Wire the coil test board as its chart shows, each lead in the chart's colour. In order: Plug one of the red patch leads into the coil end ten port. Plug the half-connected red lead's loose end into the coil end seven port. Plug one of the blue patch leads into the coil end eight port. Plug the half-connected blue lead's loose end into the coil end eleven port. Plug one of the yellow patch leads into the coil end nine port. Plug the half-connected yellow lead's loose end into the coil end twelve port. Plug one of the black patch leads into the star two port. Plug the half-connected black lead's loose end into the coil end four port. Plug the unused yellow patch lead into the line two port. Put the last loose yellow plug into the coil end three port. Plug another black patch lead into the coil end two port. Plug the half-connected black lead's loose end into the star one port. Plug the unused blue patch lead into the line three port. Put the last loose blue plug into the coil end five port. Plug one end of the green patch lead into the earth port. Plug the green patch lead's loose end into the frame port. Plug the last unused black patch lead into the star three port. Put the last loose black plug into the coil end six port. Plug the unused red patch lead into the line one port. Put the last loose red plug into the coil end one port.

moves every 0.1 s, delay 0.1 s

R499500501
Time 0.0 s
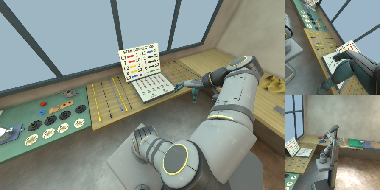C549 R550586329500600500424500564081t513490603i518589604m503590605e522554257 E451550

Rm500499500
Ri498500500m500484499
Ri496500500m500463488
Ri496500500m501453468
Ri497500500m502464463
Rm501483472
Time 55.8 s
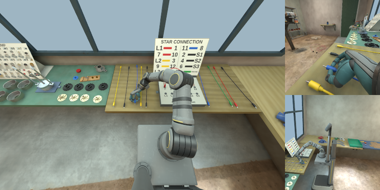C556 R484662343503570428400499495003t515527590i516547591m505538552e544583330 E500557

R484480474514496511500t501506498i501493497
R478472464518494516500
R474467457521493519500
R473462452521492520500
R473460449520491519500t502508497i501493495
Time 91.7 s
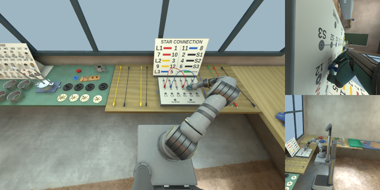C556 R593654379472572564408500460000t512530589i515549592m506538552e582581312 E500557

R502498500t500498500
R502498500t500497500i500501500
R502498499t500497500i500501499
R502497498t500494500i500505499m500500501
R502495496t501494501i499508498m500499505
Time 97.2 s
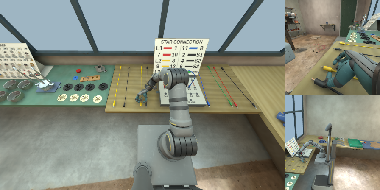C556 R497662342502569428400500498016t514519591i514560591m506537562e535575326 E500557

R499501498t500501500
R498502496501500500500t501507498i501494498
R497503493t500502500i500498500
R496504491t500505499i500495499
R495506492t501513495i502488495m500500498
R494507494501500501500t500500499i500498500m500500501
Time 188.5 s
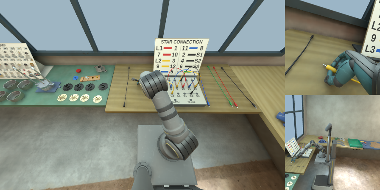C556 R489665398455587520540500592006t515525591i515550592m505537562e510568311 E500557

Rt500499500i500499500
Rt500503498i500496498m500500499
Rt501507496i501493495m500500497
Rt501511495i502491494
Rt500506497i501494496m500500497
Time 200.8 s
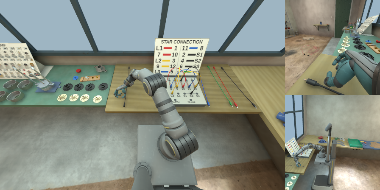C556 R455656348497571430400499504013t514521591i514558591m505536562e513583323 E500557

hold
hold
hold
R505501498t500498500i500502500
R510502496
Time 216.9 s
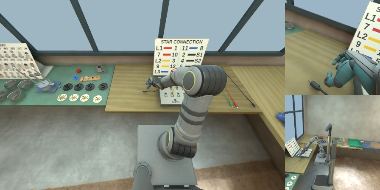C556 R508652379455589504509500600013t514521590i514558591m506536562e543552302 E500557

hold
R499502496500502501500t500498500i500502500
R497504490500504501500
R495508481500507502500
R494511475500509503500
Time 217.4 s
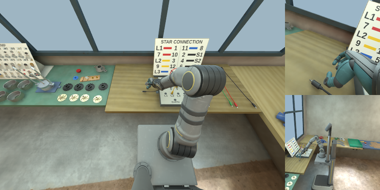C556 R508653377454589505511500599015t514520590i514559591m506536562e542551302 E500557

R494515476501509503500
R494515481501508503500
R496514489
R497510495
R499506499500501500500
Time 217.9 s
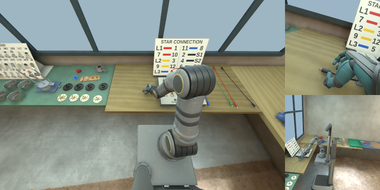C556 R505659369451587512523500597016t514519590i514560591m506536562e535551301 E500557

hold
hold
hold
R497507505499500498500t500503500i500498500
R494513510499500497500t500505500i500495500
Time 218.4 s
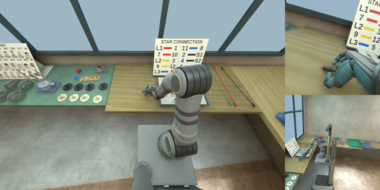C556 R505660368452587512524500597016t514519590i514560591m506536562e534552302 E500557

R494515509e487510513
R498511506i500496500
Ri500496500
R501502500t500501500i500496500
Rt500502500i500496500
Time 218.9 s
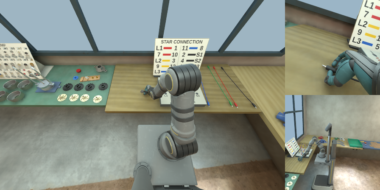C556 R503665371454588511524500597008t514524590i515553591m506536562e530555306 E500557

Rt500503500i500495500
Rt500503500
Rt500503500i500495500
Rt500499500i500499500
Rt501502498i501497498m500500499
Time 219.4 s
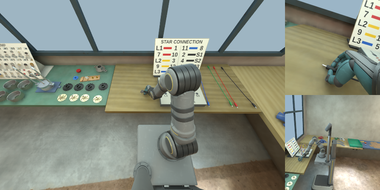C556 R503665371454588511524500597003t514527591i515548592m506536562e530555306 E500557

Rt501507496i501493495m500500497
Rt501510495i502491495
Rm500500497
Rt501510496i502491496m500500497
R500496500
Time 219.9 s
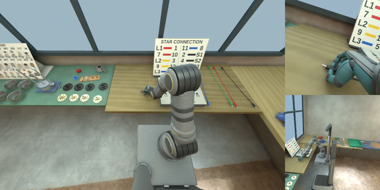C556 R503665371454588511524500597001t515528590i517547591m506536559e530555306 E500557

R500492500t501511496i500490495m500500497
R500489500t502511495
R501490500
R501492501m500500498
hold
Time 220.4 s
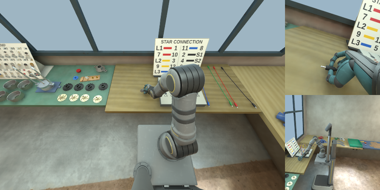C556 R503662371454588511524500597001t513528591i520546592m506536556e531553304 E500557

hold
Rt504512494i497490494m500501498
hold
hold
R501502500
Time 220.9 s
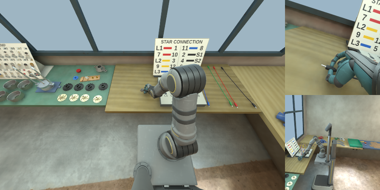C556 R503661371454588511524500597001t514528591i518546592m506537553e531553303 E500557

R501506500
R501508500
R500509500
R500507500
hold
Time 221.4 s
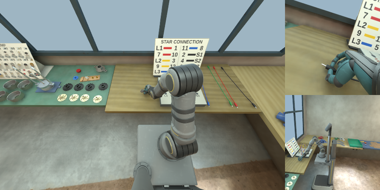C556 R503664371454588511524500597001t515528591i517546592m506537553e531554305 E500557

hold
hold
hold
Rt502506498i500494497
Rt499500500i500499500
Rt500499500i500501500
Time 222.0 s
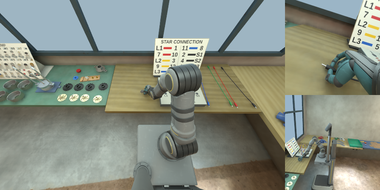C556 R503665371454588511524500597002t515528591i517547592m506537553e530555306 E500557

Rt500498500i500502500
Rt500498499i500502499
Rt500497499i500503499
Rt499492500i499510499m500499504
Rt499492500i498512500m500499506
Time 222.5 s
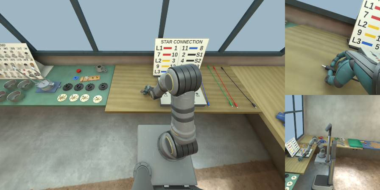C556 R503665371454588511524500597007t515524590i517550592m506537553e530555306 E500557

Rt499495500m500499506
Ri498504500m500500505
Ri498501500m500500504
hold
hold
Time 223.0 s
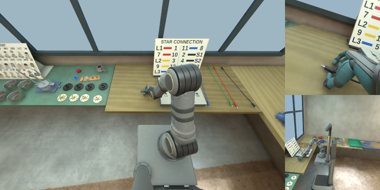C556 R503665371454588511524500597018t514518590i514561592m506536561e530555306 E500557

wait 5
R501499500
R502497499
R503493498
R505489497
R505488496
R504490496
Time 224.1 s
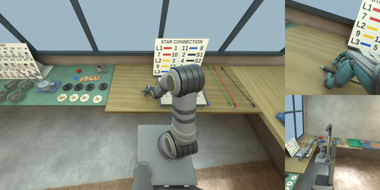C556 R504662370454588511524500597018t514518590i514561592m506536562e531553304 E500557

R503493498
hold
hold
hold
R497508503502501509500t500503500i500497500
R493515505504502516500t501505500i501495500
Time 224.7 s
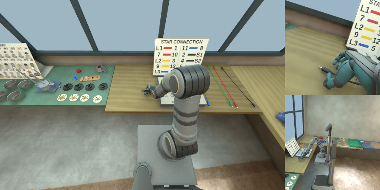C556 R505660369454588511524500597018t514518590i514561592m506536562e532551302 E500557

R493516504504502516500i501495500
R496511502i501495500
R499505500t500502500i500495500
R500502500i500495500
Rt500502500i500495500
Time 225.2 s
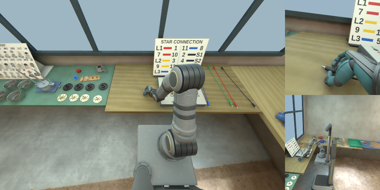C556 R502665370441579516526500597009t515523590i515554592m506536562e535557310 E500557

Rt500503500i501495500
Rt500504500i500495500
Rt500504500i501495500
Rt500499500i500499500
Rt501503498i501496497
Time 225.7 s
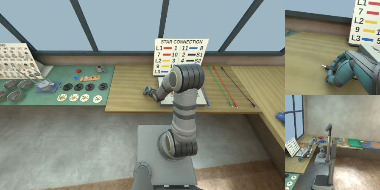C556 R502665370441579516526500597003t514526591i515547592m506536562e535557310 E500557

Rt501507496i502493495m500500498
Rt501511495i502490494m500500497
Rt501509496
Rt501511495i501489494m500500497
R501496500t501509496i501491495m500500497
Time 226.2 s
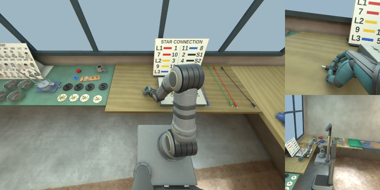C556 R502665370441579516526500597002t514527590i517546592m506536559e535557310 E500557

R501492500t501506498i501494497
R501489500t501505498i500495497m500500497
R500489501
Rm500500497
Rm500501498
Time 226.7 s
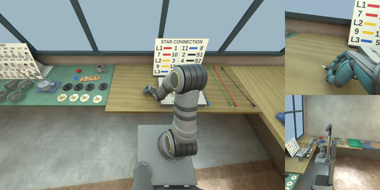C556 R502662370441579516526500597002t515527590i515546592m506536555e535555308 E500557

R501499500
R501499500
Ri501494497m500501499
Rt501507497i501493496
R501498500501498499500t501508496
R501496499501495497500i502492495
R502492498502490493500t501509496i502491495
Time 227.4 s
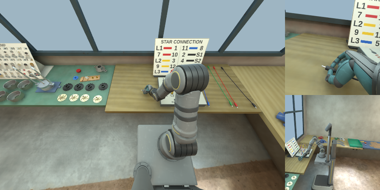C556 R502661370441579516525500597002t515527590i515546592m506538552e535554307 E500557

R503489497503485489500
R506485495505480486500
R509483494506476484500t501507497i499492496
R513481492508475483500
R516480490509475483500
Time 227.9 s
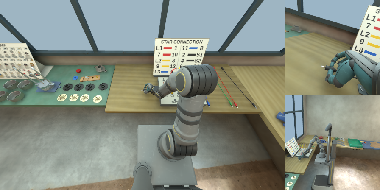C556 R504657368452587508501492600002t515527591i518546592m506538552e538551301 E500557

R521479488510475484500
R526479486512476485500
R532478485514477486500
R538478482515478487500t502509496i501492494
R545477480516479487500t502510496i501490494
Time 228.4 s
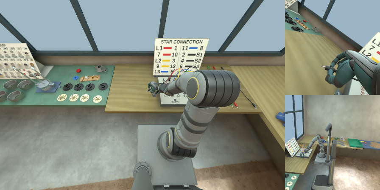C556 R514648363471595510462479590002t515527591i517546593m506538552e542546290 E500557

R551478478516480487500t502512495i500489493
R555479478517483487500t502513494i500488492
R558481479518485487500t502514493i502487491
R559485482518486487500t502515492i502486490
R559489487518487485500
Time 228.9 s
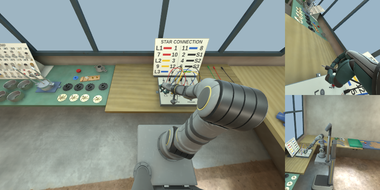C556 R537638355485595529434469568002t515527591i515546593m506538552e544543278 E500557

R558496493518488483500
R556503499517488481500
R555510505515489479500t502513493i502487491
R553516510514490477500t501508496i501491494
R548520515512493476500t501507497i501493495
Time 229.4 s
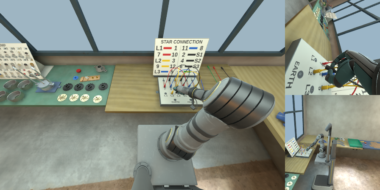C556 R562636353500586552415472545002t515527591i516546593m506538552e549544282 E500557

R543522517510495477500i500492495
R533521516506498480500t502510496i499490494
R525517514504500484500t502511495i501490493
R515512511502501489500t502512494i502489493
R508507507501501493500t502511494
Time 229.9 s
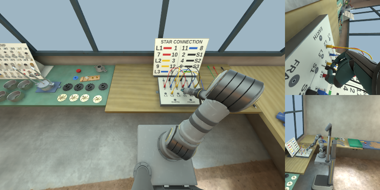C556 R580645360521574564407495536002t515527591i516546592m506538552e557549292 E500557

R503504504t501507497i501493496
hold
hold
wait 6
R500500503
R500501505
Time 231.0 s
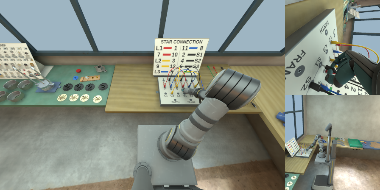C556 R582647362526572564407500537002t516527591i515546592m506538552e557550294 E500557

R500502505
R500503504
R500503502
R500503501
R500504500
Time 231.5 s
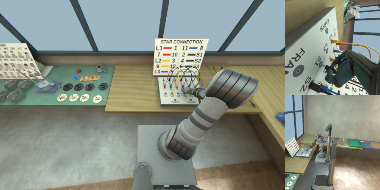C556 R582648364526572564407500537002t516527591i515546592m506538552e558551295 E500557

R500504499
R499503498
R498502497
R497501496
R497501496
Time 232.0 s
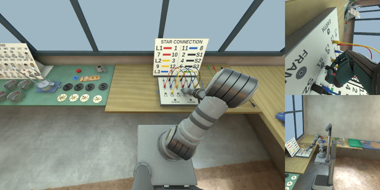C556 R582649363526572564407500537002t515527591i515546592m506538552e558551296 E500557

R498501497t501509496i502491494
Rt501510495i502490493
Rt501511494i502489492
Rt502513493i503487491
Rt502514493i502486490
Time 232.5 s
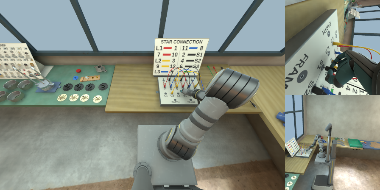C556 R581649362526572564407500537002t515527591i517546592m506538552e558551295 E500557

Rt502515492i502485489
R501501500t503517491i504484488
R502504499t502512494i503488492
R503506499t502511495i502489493
R502508499t502513494i503487492
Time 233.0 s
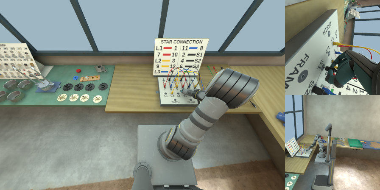C556 R581650362526572564407500537002t514527591i515546592m506538552e558551295 E500557

R501509500t502515493i503486490
R499509500500500500500t503517491i504484488
R499509500t503519489i504482486
R500507498t504521487i505481484
R502506498
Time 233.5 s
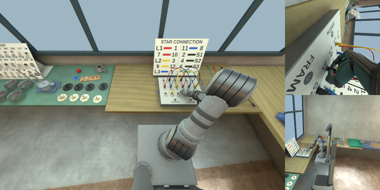C556 R581652362526572565407500537002t514527591i515546593m506538552e559552297 E500557

R504506499i505480484
R504506502t505520488
R503505504
R502505503
R501506501
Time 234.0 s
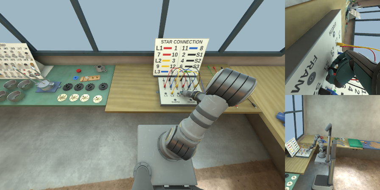C556 R582653362525572565407500537002t514528590i515547593m506538552e560553298 E500557

hold
hold
R501505500
hold
hold
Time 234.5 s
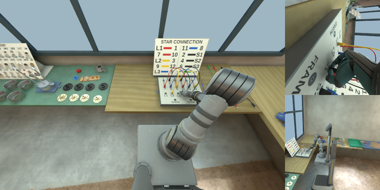C556 R582654362525572565407500537002t514528590i515547593m506538552e560553298 E500557

R501502500t502513493i503485490
R501501500t501503499i501496498
Rt500499500i500501500
Rt500498500i500502500
Rt500497500
R501499501t500497500i499502500
R502493502t500494500i499509499m500499502
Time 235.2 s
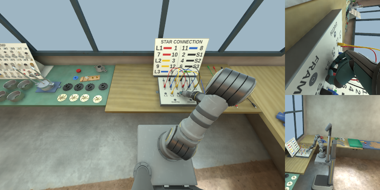C556 R582654361526572564407500537005t514526590i515549593m506538552e560553298 E500557

R502489503t500497500m500499505
R501490503t500499500
R500494502i500501499m500500504
Rm499500506
Ri500498500m499500506
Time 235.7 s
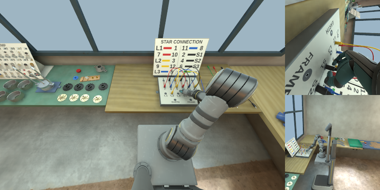C556 R582651362526572564407500537012t514523590i514557592m506537557e559552297 E500557

Ri500499500m499500507
hold
Rt501501500i500498500m500501504
R500503503t501504500i501495500m500501501
R500505505
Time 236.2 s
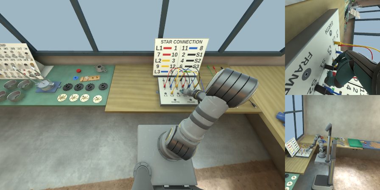C556 R582651362526572565407500537009t514523590i515555592m505536562e559551297 E500557

R500505505t500504500i500495500
Ri500495500m500501502
Rt500502500i500495500
Rt500502500i500500499
Rt500503498i501494497m500501503
Rt501511494i502487492m500501501
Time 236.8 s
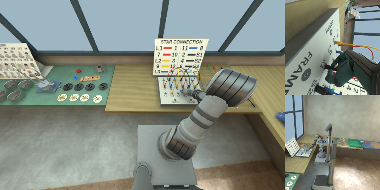C556 R582651363525572565407500537002t515528590i515550592m505536559e559552297 E500557

Rt502516490i504482489m500501498
Rt502516491i503483489m500500498
Rm500500498
Ri503483489m500500498
Rt503517491m500500498
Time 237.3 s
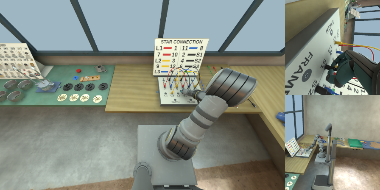C556 R582651363525572565407500537001t514528590i516547591m505537555e559552297 E500557

Rt503518490i504482488m500500498
R501504502t503519489i504481487m500501498
R500507501
R501508499
R502508497
R504508498
R506508499
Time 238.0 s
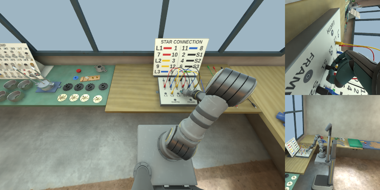C556 R582652363525572565407499537001t513529590i515548592m505538553e560552298 E500557

R506508501
R504508504
R503509503
R502509502
R502509501
